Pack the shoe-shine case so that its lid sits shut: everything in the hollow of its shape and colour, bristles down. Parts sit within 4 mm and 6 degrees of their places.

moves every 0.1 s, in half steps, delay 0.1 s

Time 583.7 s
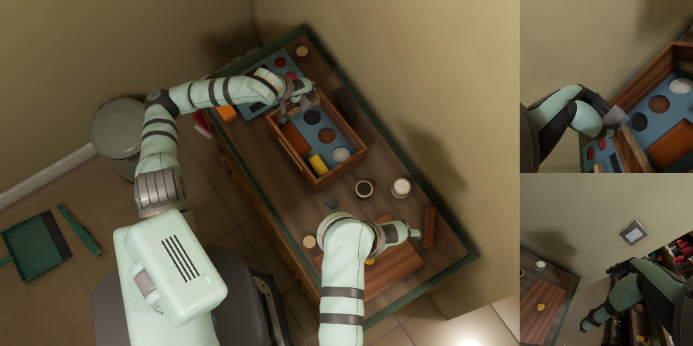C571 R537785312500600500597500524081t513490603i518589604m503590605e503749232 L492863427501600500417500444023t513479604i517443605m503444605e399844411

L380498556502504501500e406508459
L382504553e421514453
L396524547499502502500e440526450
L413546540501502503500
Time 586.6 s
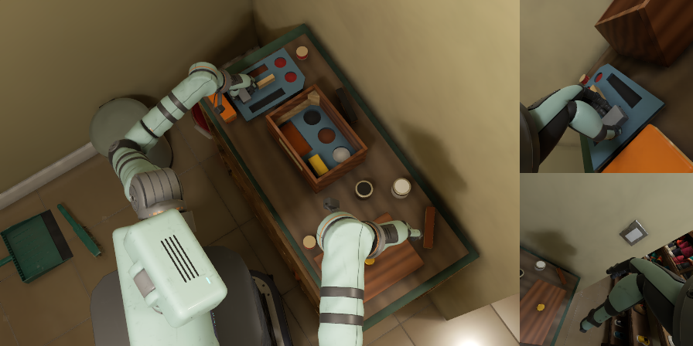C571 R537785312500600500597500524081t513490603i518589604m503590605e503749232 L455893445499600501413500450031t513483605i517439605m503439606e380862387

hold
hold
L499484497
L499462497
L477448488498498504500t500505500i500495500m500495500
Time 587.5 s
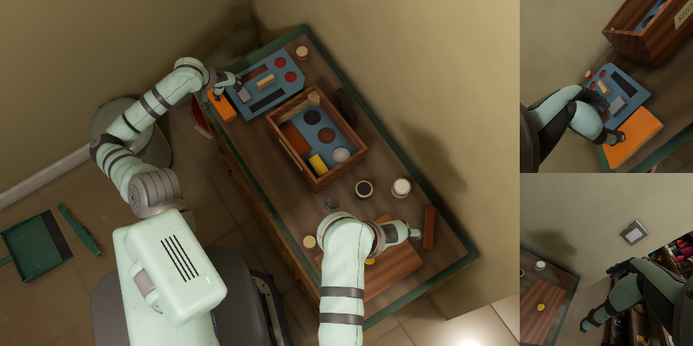C571 R537785312500600500597500524081t513490603i518589604m503590605e503749232 L443881439491600496416490447050t513492605i517429605m503430606e371853388

L480492491
hold
hold
L499496497
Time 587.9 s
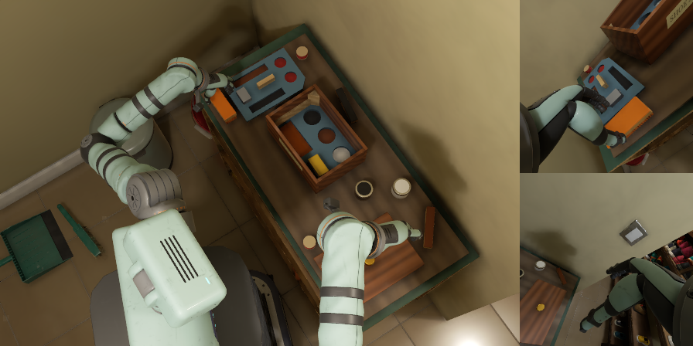C571 R537785312500600500597500524081t513490603i518589604m503590605e503749232 L439880437488599493417486445053t513494605i517428605m503429606e367849387

L497506496m500499500
L497526496
L497540496t500498500i500501500m500501500
L499544497t500491499i500505500m500504499e513532480
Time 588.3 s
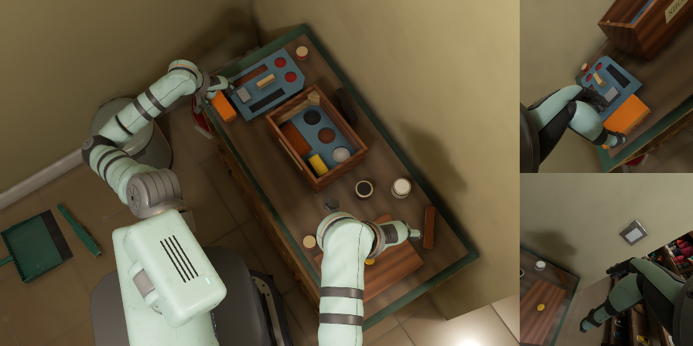C571 R537785312500600500597500524081t513490603i518589604m503590605e503749232 L439886437488599493417486445053t513494605i517428605m503428606e367852384

L499534497t500495500m500505500e512526486
L499514497t500492500i500510500m500509500e506512494
Lt500496500i500505500m500505500e503504499
Li500505500m500505500
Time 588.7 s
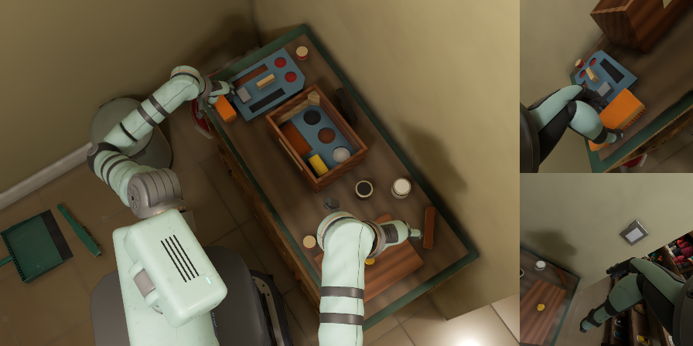C571 R537785312500600500597500524081t513490603i518589604m503590605e503749232 L439891437488599493417486446039t513487604i517435605m503435605e369856382

Li500502500m500501500
Lt500490499i500507499m500503499
Lt501482497i500511498m500505499
Lt501481496i500512497m500506498
L498482499t501480495i500513497m500508498
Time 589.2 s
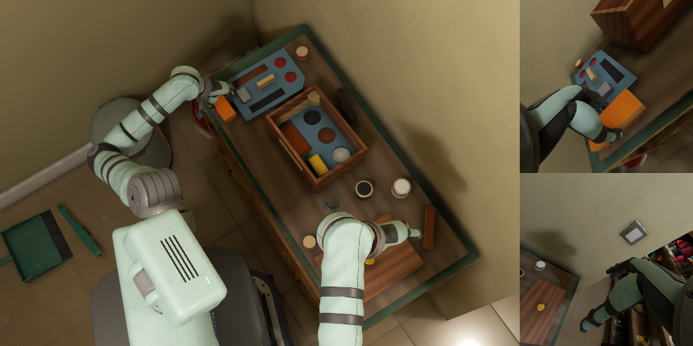C571 R537785312500600500597500524081t513490603i518589604m503590605e503749232 L439891437488599493417486445036t513485605i518437605m503436605e369856382

L498460499i500514497
L504432493
L511404483e488444539
L530398464499500502500e495436547
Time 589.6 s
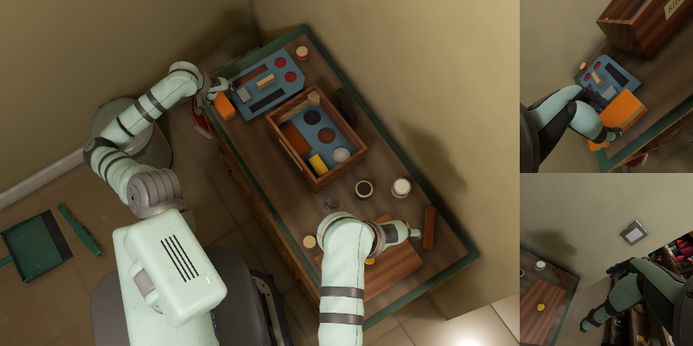C571 R537785313500600500597500524081t513490603i518589604m503590605e503749232 L439883437488599493417486445035t513485604i518437605m503437605e367851386

L558416438496500503500e511438556
L580442425496498503500
L597462424496498503500
L610472434496500503500
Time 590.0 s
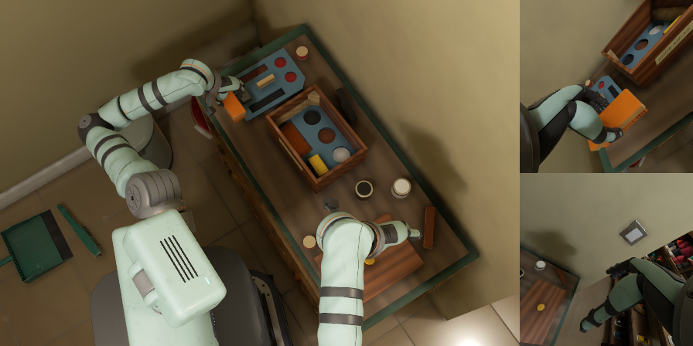C571 R537785312500600500597500524081t513490603i518589604m503590605e503749232 L454864423486599491418484445035t513485604i518437605m503437605e373833402

L618478445496500503500e609438580
L619482454497500501500
L617486462497500501500
L597496474t503480496i499513497m501508498e609440533
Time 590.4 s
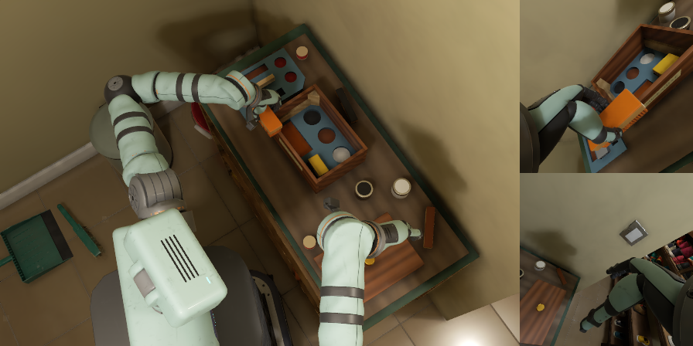C571 R537785313500600500597500524081t513490603i518589604m503590605e503749232 L477861413483598489419480445035t513485604i518437605m503437605e391822415

L567510485e571484515
L538514488499500497500
L513506493
hold
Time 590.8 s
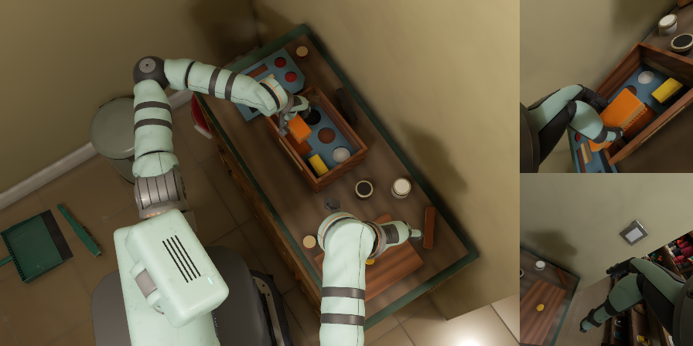C571 R537785312500600500597500524081t513490603i518589604m503590605e503749232 L492863409482598489419479445035t514485604i518437605m504437605e408814420

hold
hold
hold
L501496498
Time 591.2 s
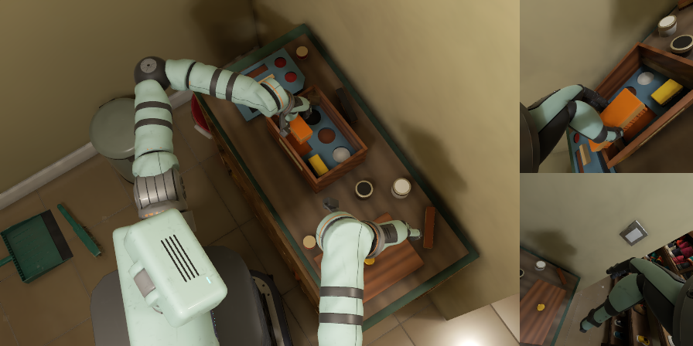C571 R537785312500600500597500524081t513490603i518589604m503590605e503749232 L493863409483598488419479445035t514485605i518437605m504437605e408815420

L500498500
hold
hold
Lt500480495m500507498
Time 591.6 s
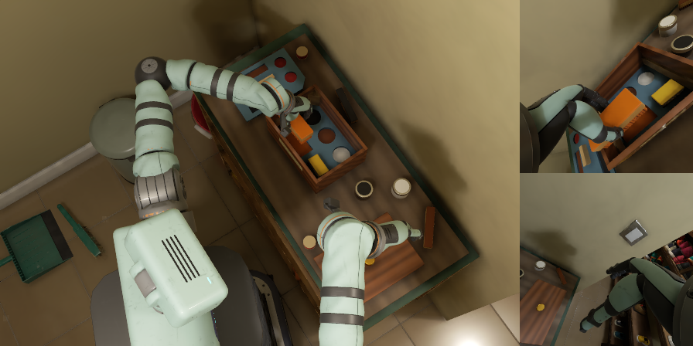C571 R537785312500600500597500524081t513490603i518589604m503590605e503749232 L493864410483598488419479445035t514485605i518437605m504437605e409815420

hold
L499500497
L499518497503502499500
L496540498504504497500
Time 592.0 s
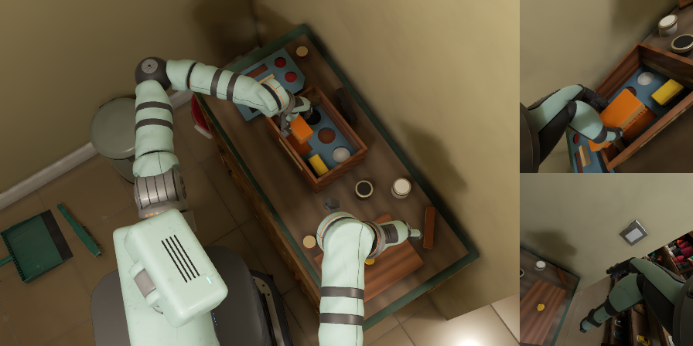C571 R537785312500600500597500524081t513490603i518589604m503590605e503749232 L493866410483598489418480446035t513485604i518437605m504437605e409817420

L496556498504504497500
L498564499
L499562497
L497554496e498552487
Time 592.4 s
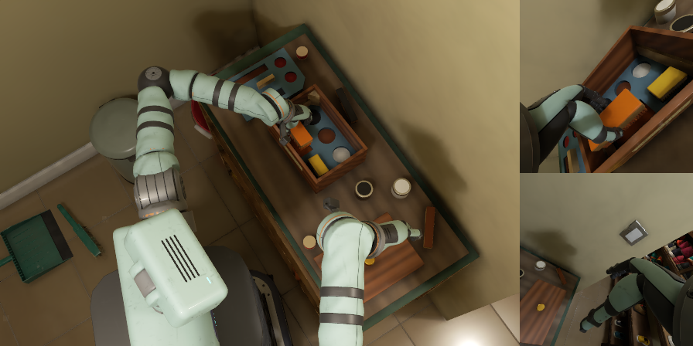C571 R537785313500600500597500524081t513490603i518589604m503590605e503749232 L493880410484598491417481447035t513485604i518437605m504437605e408827419

L497538496
L497522496
L498514499
L498512499
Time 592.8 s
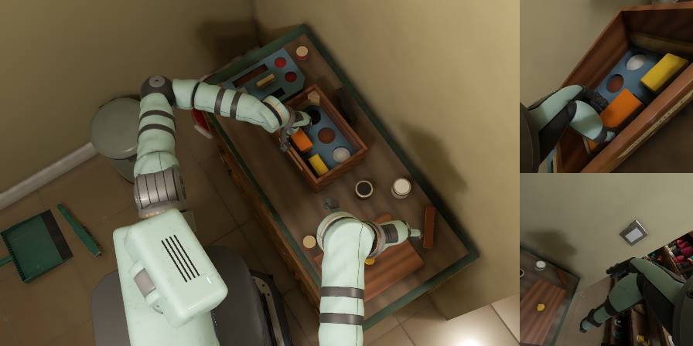C571 R537785312500600500597500524081t513490603i518589604m503590605e503749232 L493887410484598491417482447035t513485604i518437605m504437605e407833417

L499506497
L499500497
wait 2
Lt501490498i500507499m500504499
Lt500501500i500501500m500501500
Li500499500m500499500
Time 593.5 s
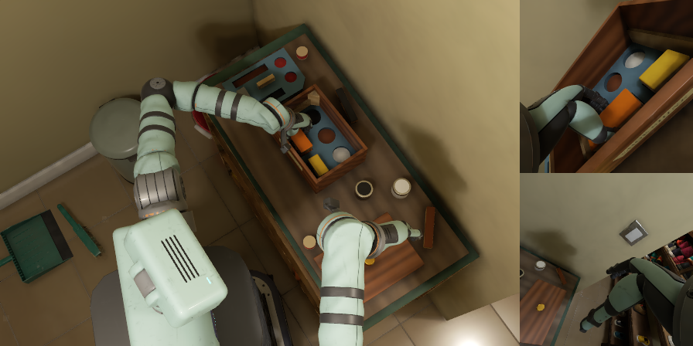C571 R537785312500600500597500524081t513490603i518589604m503590605e503749232 L493888410484598491417482447036t513486604i518437605m504437605e407834416

Lt500501500i500498500m500498500
Lt500501500i500497500m500497500
Lt500502500i500497500m500497500
Lt500502500i500497500m500497500
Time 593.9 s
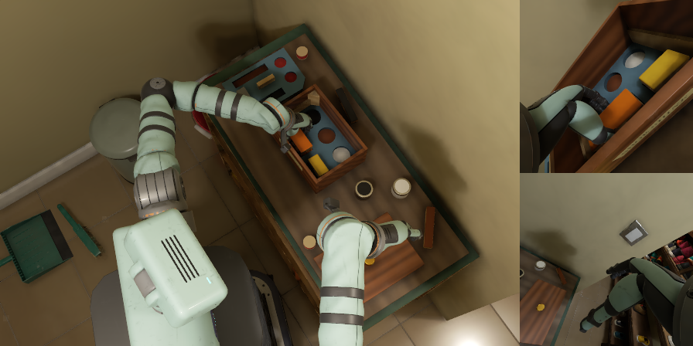C571 R537785312500600500597500524081t513490603i518589604m503590605e503749232 L493888410484598491417482447041t513488605i518435605m503434605e407834416

hold
L498484499i500499500
L499462497
L500430496
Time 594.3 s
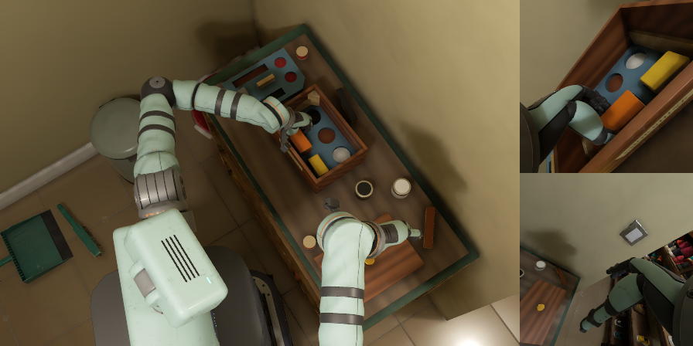C571 R537785312500600500597500524081t513490603i518589604m503590605e503749232 L493886410484598491417482447045t513490604i518433605m503432605e407833417

L499400493500502500500
L506394472501512498500t500505500i500494500m500495500
L516410431502528496500t500508500i500491500m500492500e528464508
L525446402501542494500
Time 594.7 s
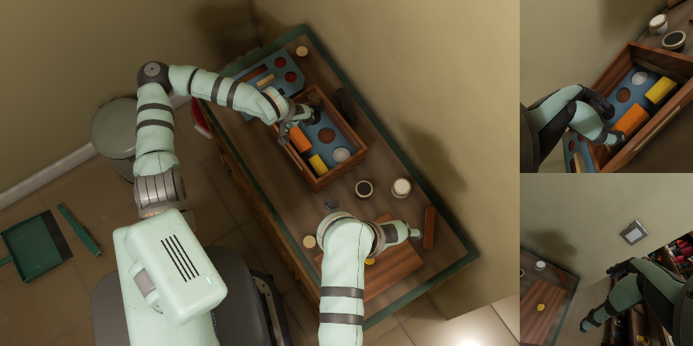C571 R537785312500600500597500524081t513490603i518589604m503590605e503749232 L494867405485599493414483452050t513492605i518430605m503430605e409820420

L531490385502552492500
L532520375500556491500i500499500e566576487
L533528373498556490500e570588478
L533528373498556490500e570586469
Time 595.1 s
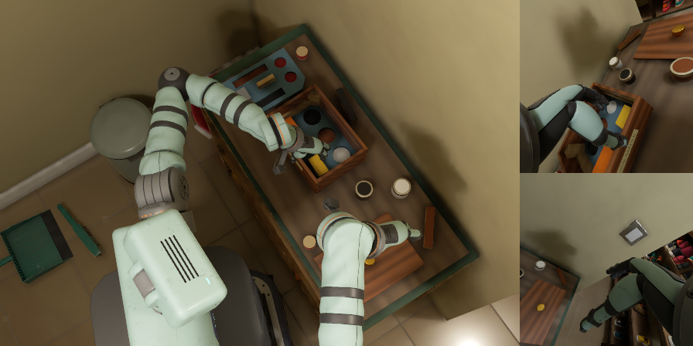C571 R537785312500600500597500524081t513490603i518589604m503590605e503749232 L503867377490599500401490494061t513497605i518424605m503424605e424832418

L534528371497556489500e572582459
L532530375497554489500e568578452
L530534380497552489500e562572447
L523536401496544491500e546560452
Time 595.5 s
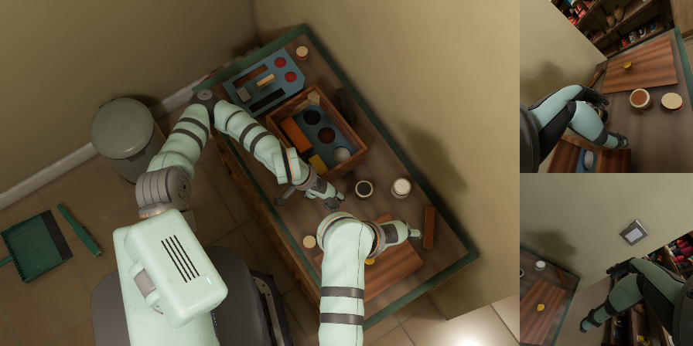C571 R537785312500600500597500524081t513490603i518589604m503590605e503749232 L509873354496600502404496529061t513498604i518424605m503424605e436844411

L516536431496530495500e525546461
L509528462497516496500
L502512483
L498502495498502499500
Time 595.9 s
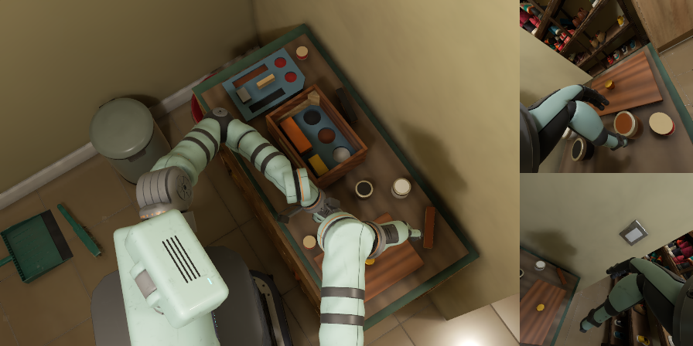C571 R537785312500600500597500524081t513490603i518589604m503590605e503749232 L513880341500600500412500547061t513498604i518424605m503424605e442855403

hold
hold
L499518497
L499538497t500497500i500503500m500503500
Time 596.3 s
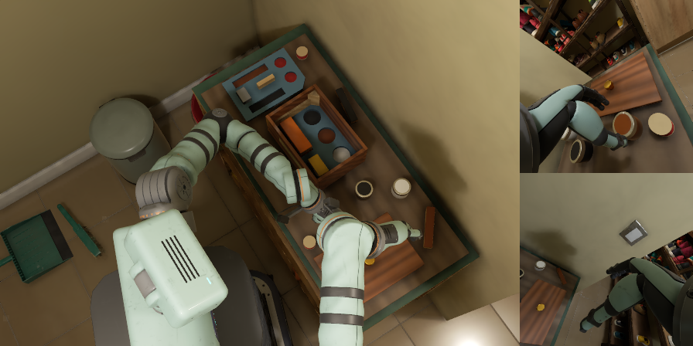C571 R537785312500600500597500524081t513490603i518589604m503590605e503749232 L513881341500600500412500548061t513498604i518424605m503424605e442855403

L496544498t500496500i500502500m500501500
L496540498t500491500i500506500m500503500
L498522499t500496500i500504500m500504500
L498506499t499493500i500509500m500510500
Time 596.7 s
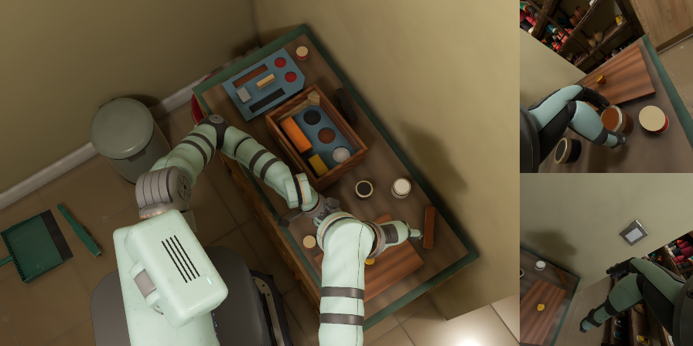C571 R537785312500600500597500524081t513490603i518589604m503590605e503749232 L513890341500600500412500548052t513492605i518428605m503426605e438859401

L499498497i500505500m500510500
Li500505500m500505500
Lt500498500i500502500m500500499
Lt501490499i500506499m500502499
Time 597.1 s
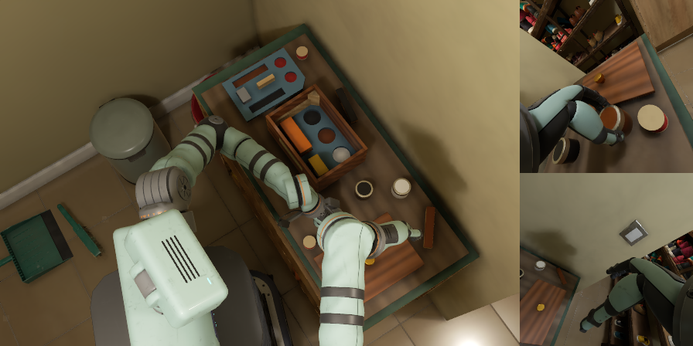C571 R537785312500600500597500524081t513490603i518589604m503590605e503749232 L513891341500600500412500548044t512490605i518433605m503434606e438859400

Lt502482497i499510498m500505498
L498492499t502480497i499512498m500507499
L498474499t501480496i499513498m500508499
L499448497
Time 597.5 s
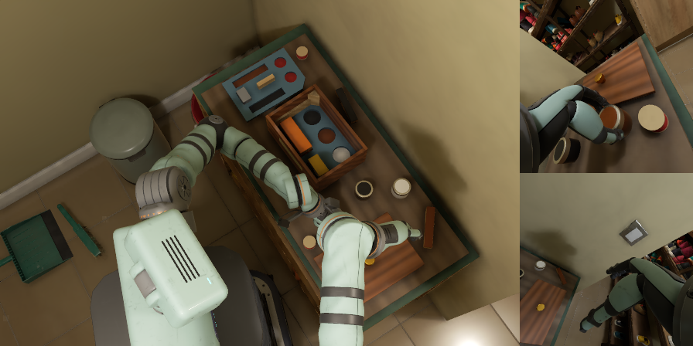C571 R537785312500600500597500524081t513490603i518589604m503590605e503749232 L513890341500600500412500548041t513488605i518434605m503434605e438859400

L499416497
L500392504
L498390529502504501500e526430536
L499400558502506501500e497428544
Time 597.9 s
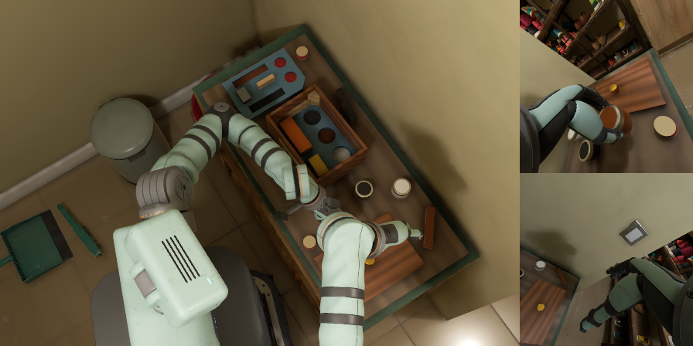C571 R537785312500600500597500524081t513490603i518589604m503590605e503749232 L513868344500600500413500549041t513487604i518434605m503434605e445846407

L500436590500508500500e461444543
L500472615500510500500e436464536
L502496625500512500500e435480524
L502504625500512500500e447488515
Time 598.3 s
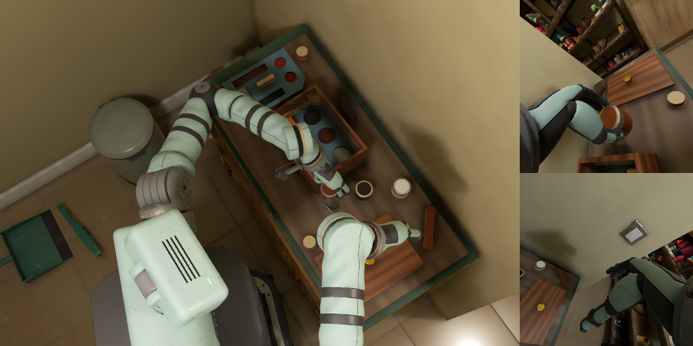C571 R537785312500600500597500524081t513490603i518589604m503590605e503749232 L513860368500600500417500555041t513487604i518434605m503434605e433837415

L503508624502510501500e461492509
L503508624502510501500e475492505
L502508621502510501500e487494502
L499506613502510501500e502496501
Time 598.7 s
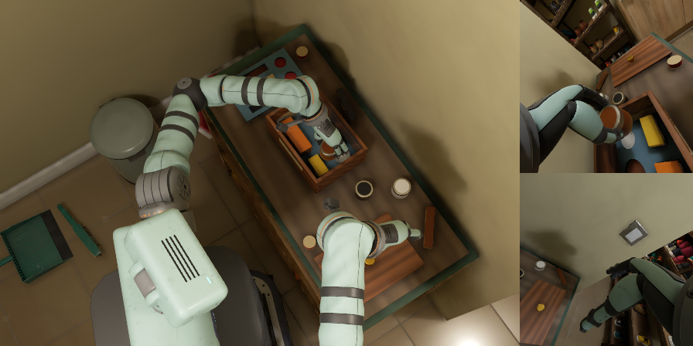C571 R537785312500600500597500524081t513490603i518589604m503590605e503749232 L514862396500600499422501562041t513487604i518434605m503434605e427835417

L498504589502508501500
L500502561503506499500
L500500530
L499498506
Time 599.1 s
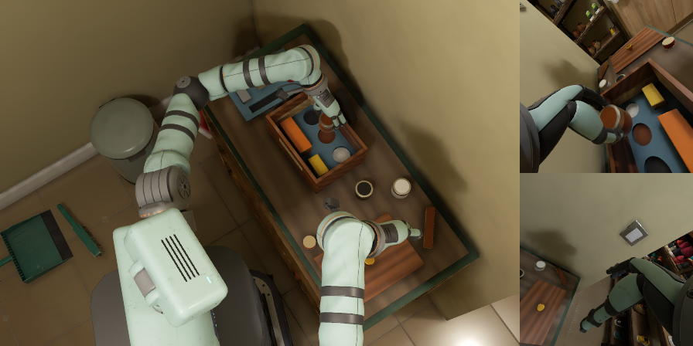C571 R537785313500600500597500524081t513490603i518589604m503590605e503749232 L514864411501600499425501566041t513487604i518434605m503434605e428835417

hold
hold
L497520496503500499500
L497544496504500497500t499481496m501508498
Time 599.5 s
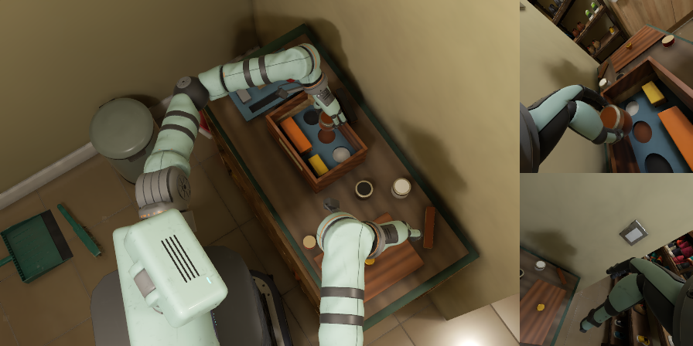C571 R537785312500600500597500524081t513490603i518589604m503590605e503749232 L514864411501600500425500566041t513487604i518434605m503434605e428835417

L497558496
L496564498
L499562497
L499554497
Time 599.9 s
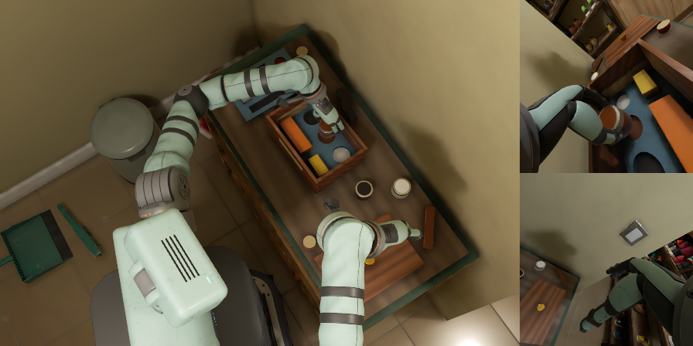C571 R537785312500600500597500524081t513490603i518589604m503590605e503749232 L514880411501600501425500566041t511488604i518434605m503434605e427844413

L497536496
L497522496t502480496
L499516497
L498512499
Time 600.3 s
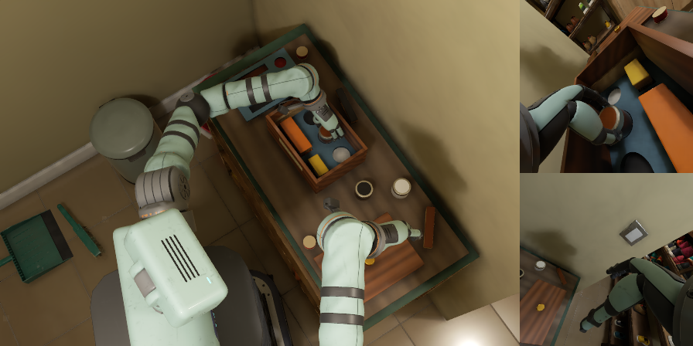C571 R537785312500600500597500524081t513490603i518589604m503590605e503749232 L514887410501600501425500566041t511488604i518434605m503434605e427848411

hold
L499498497
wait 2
L496496498t502485498i500510499m500506499
Lt501495500i500503500m500502500
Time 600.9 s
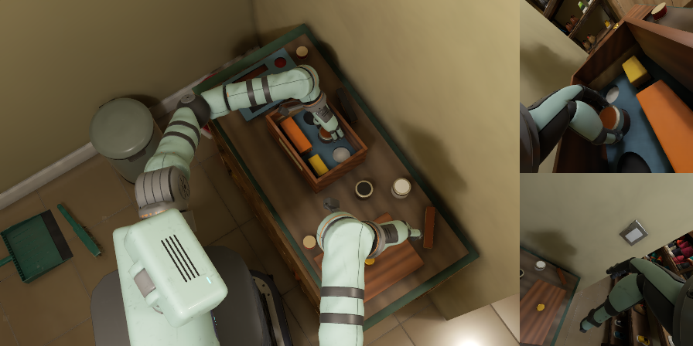C571 R537785312500600500597500524081t513490603i518589604m503590605e503749232 L514889410501600501425500566041t512488604i518434605m503434605e427848411

Lt500501500i500499500m500499500
Lt499501500i500499500m500499500
Lt499501500i500498500m500498500
Lt500502500i500498500m500497500
Lt500504500i500495500m500495500
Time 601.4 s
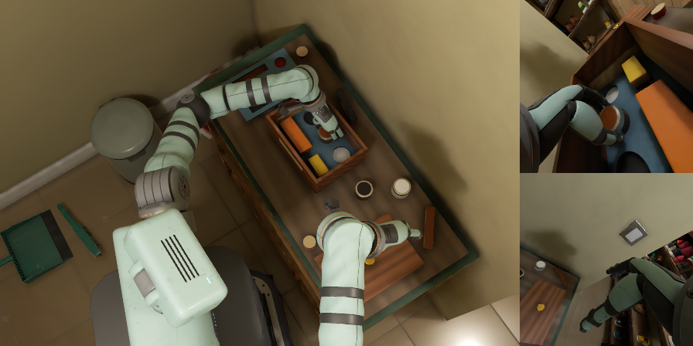C571 R537785312500600500597500524081t513490603i518589604m503590605e503749232 L514889411501600501425500566046t511490605i518432605m503432606e426848411

Lt501503500i500497500m500496500
hold
L499496497t501500500
L499492497
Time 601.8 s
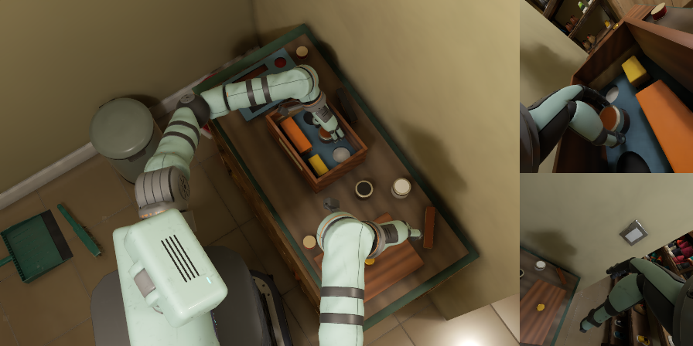C571 R537785312500600500597500524081t513490603i518589604m503590605e503749232 L514889411501600501425500566052t512493605i518429605m503428606e427848411

L499474497
L498450495t500497500i500502500m500503500
L494424481500502500500t500495500i500503500m500502500
L492410460500504500500t500498500i500502500m500502500e497464519
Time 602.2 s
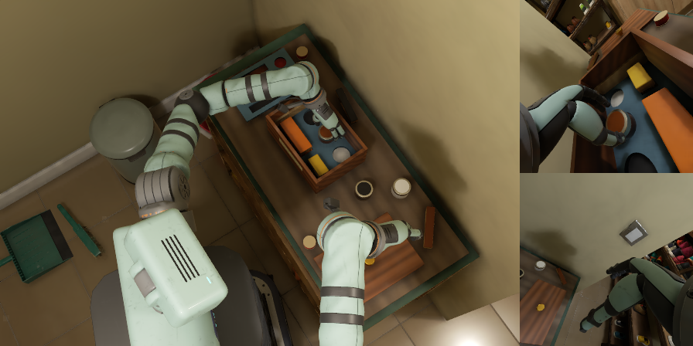C571 R537785312500600500597500524081t513490603i518589604m503590605e503749232 L514881410501600501425500566050t512492605i518430605m503429606e426845412

L485426426500508500500t501494500i500504500m500503500e496476512
L480454397497512501500t500501500i499500500m500501500
L478478384497514501500t500501500i500499500
L476492379497514501500
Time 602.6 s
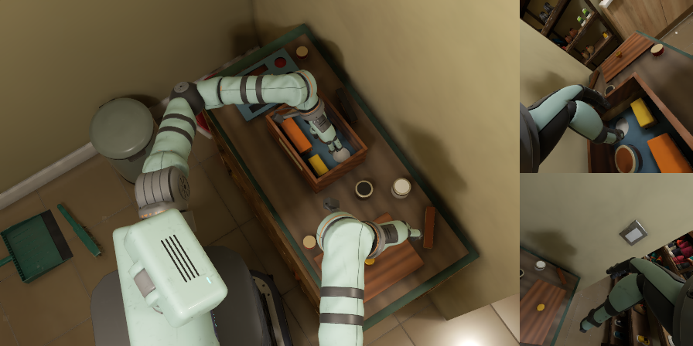C571 R537785312500600500597500524081t513490603i518589604m503590605e503749232 L511868392501600502429500571044t513489605i518432605m503431606e425839415

L475498376497514501500
L475498376497514501500e527522487
L477498377497516501500e538526484
L477498377499516502500e549526481
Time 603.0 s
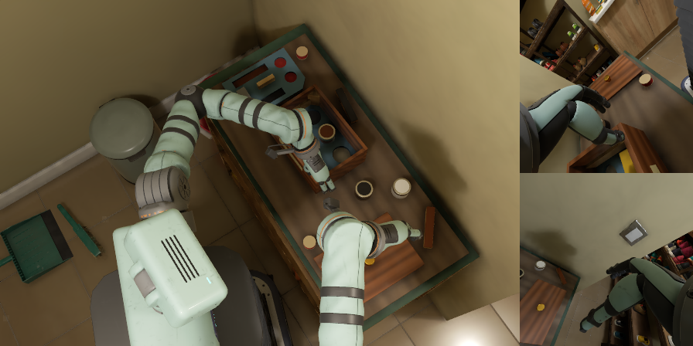C571 R537785312500600500597500524081t513490603i518589604m503590605e503749232 L506868366501600501437500578047t513490605i518431605m503431606e427842414

L477506381499514502500e550530474
L477516389497512501500e547538466
L482536409497510501500e531550462
L487556434498508499500
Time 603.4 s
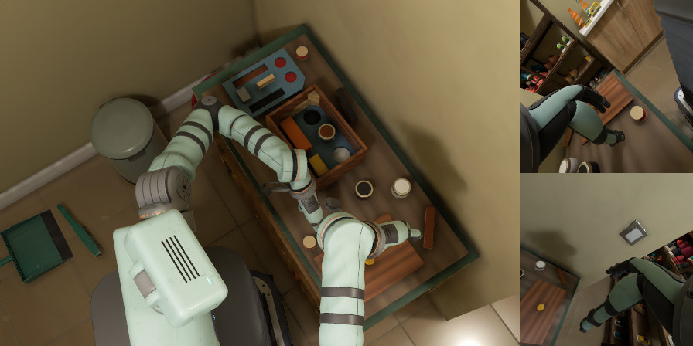C571 R537785312500600500597500524081t513490603i518589604m503590605e503749232 L501873339500600501446499584047t513490605i518431605m503431606e439851407

L492558464
L495548484500502500500
L497526494500502500500
hold
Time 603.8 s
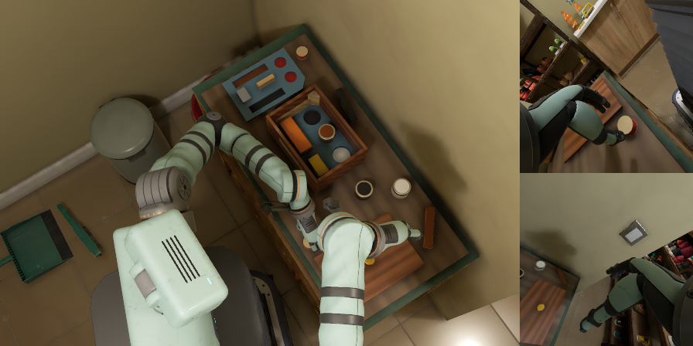C571 R537785312500600500597500524081t513490603i518589604m503590605e503749232 L500884334500600500448500585047t513490605i518431605m503431606e437858402

hold
hold
L498518499
L498538499t500498500i500503500m500503500
L498544499t500496500i500502500m500502500e479528480
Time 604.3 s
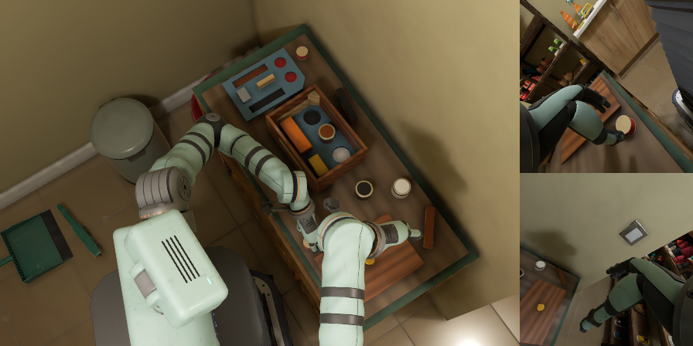C571 R537785312500600500597500524081t513490603i518589604m503590605e503749232 L500887334500600500448500585047t513490605i518431605m503431606e435860400

L498540499t501491499i500506499m500503499
L498522499t500496500i500504500m500505500
L496506498t500493500i500509500m500510500
Lt500497500i500504500m500505500
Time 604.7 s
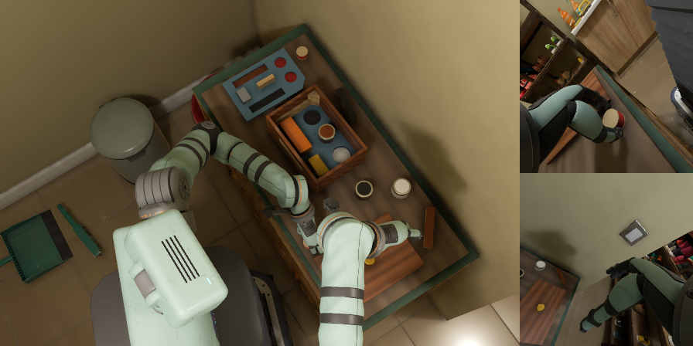C571 R537785312500600500597500524081t513490603i518589604m503590605e503749232 L500894335500600500448500585036t513484604i518436605m503435605e432864398

Lt500497500i500505500m500506500
Lt500497499i500502499m500502499
Lt501490498i500507499m500504499
Lt501482496i499510498m501505498
